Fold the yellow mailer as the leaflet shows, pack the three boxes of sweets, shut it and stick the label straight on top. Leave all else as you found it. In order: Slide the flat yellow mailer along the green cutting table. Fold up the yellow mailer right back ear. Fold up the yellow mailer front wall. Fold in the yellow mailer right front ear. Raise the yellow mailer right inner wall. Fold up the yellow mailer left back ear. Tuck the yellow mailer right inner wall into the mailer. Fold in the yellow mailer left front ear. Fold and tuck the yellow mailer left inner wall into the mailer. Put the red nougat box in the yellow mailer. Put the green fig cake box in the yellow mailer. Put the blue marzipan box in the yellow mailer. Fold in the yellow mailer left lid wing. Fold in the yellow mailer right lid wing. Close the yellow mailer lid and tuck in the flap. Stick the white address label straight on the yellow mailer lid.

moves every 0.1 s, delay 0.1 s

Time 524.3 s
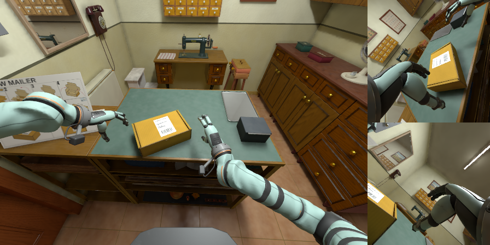C546 R520603335476553581485415551070t512498605i518581605m503581605e599616255 L441595324506599509445510417070t512502604i518420605m503420605e372540252 E500540

hold
hold
hold
hold
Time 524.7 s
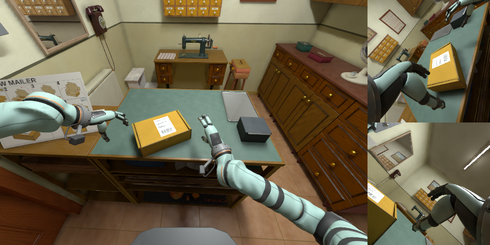C546 R520603335476553581485415551070t512498605i518581605m503581605e599616255 L441595324506599509445510417070t512502604i518420605m503420605e372540252 E500540

hold
hold
hold
hold
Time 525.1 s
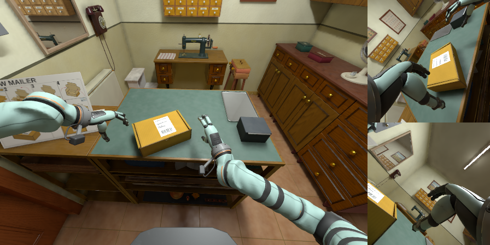C546 R520603335476553581485415551070t512498605i518581605m503581605e599616255 L441595324506599509445510417070t512502604i518420605m503420605e372540252 E500540

done
